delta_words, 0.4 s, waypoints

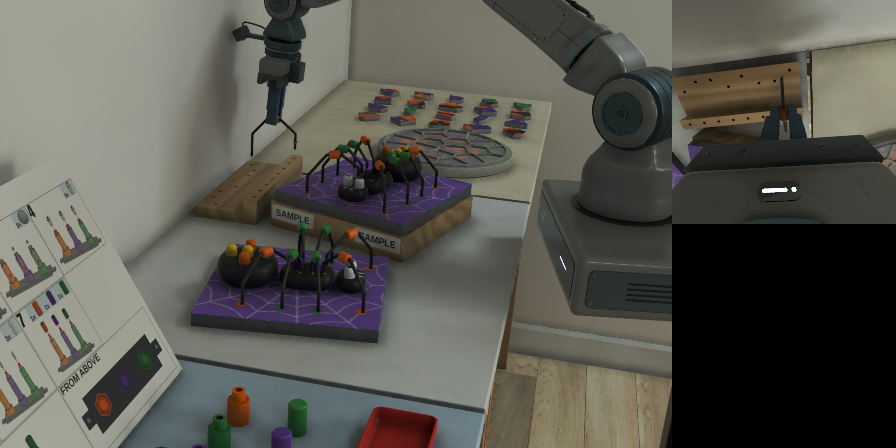R -95 493 1807, -9 100 3, 28 0 96, 12. Base. Camera 1419, 2 36 93, 100 -5 0

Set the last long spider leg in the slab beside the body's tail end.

R right 11 up 23 near 163 cw 15 close 12 B500500500
